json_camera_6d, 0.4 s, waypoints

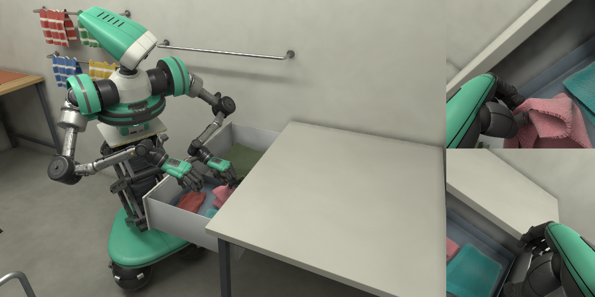R -116 136 1252, 33 80 50, 89 -9 -45, 60, tips 15 10 125, 21 84 126, 4 84 125, -12 85 121, -28 86 109. L 22 161 1476, 37 88 29, -79 14 59, 0, tips 17 -45 122, 21 -60 127, 4 -58 125, -12 -52 122, -28 -54 109. Base. Camera 976, -4 -87 -50
{"right": {"position": [-0.116, 0.136, 1.252], "rotation": [0.318, -0.593, 0.740, 0.887, -0.090, -0.453], "gripper": 0.060, "thumb": [0.015, 0.010, 0.125], "index": [0.021, 0.084, 0.126], "middle": [0.004, 0.084, 0.125], "ring": [-0.012, 0.085, 0.121], "little": [-0.028, 0.086, 0.109]}, "left": {"position": [0.022, 0.161, 1.476], "rotation": [-0.484, 0.453, -0.749, -0.792, 0.137, 0.595], "gripper": 0.000, "thumb": [0.017, -0.045, 0.122], "index": [0.021, -0.060, 0.127], "middle": [0.004, -0.058, 0.125], "ring": [-0.012, -0.052, 0.122], "little": [-0.028, -0.054, 0.109]}, "base": [0.000, 0.000, 0.000]}

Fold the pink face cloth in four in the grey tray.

{"right": {"position": [-0.116, 0.136, 1.252], "rotation": [0.322, -0.590, 0.740, 0.888, -0.083, -0.452], "gripper": 0.061, "thumb": [0.015, 0.009, 0.125], "index": [0.021, 0.085, 0.126], "middle": [0.004, 0.085, 0.126], "ring": [-0.012, 0.085, 0.121], "little": [-0.028, 0.086, 0.109]}, "left": {"position": [0.008, 0.165, 1.486], "rotation": [-0.483, 0.459, -0.746, -0.821, 0.059, 0.568], "gripper": 0.000, "thumb": [0.018, -0.059, 0.115], "index": [0.020, -0.045, 0.121], "middle": [0.005, -0.052, 0.123], "ring": [-0.012, -0.053, 0.122], "little": [-0.028, -0.054, 0.109]}, "base": [0.000, 0.000, 0.000]}
